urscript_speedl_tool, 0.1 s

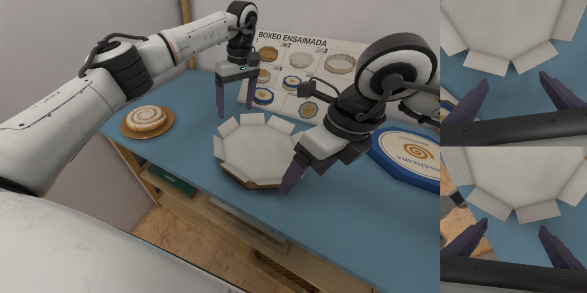R 199 337 202, 0 100 2, 89 -1 45, 104. L 54 337 482, 1 100 -1, -88 0 -47, 104. Base. Camera 436, 0 74 67, 100 0 0

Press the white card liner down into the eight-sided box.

speedl(in_tool([0.063, 0.000, -0.066, -0.07, 0.23, 0.33]), a=5) # right
rq_move(48) # right
speedl(in_tool([-0.030, -0.013, -0.063, 0.08, 0.02, -0.37]), a=5) # left
rq_move(48) # left
set_base([0.000, 0.000, 0.00])
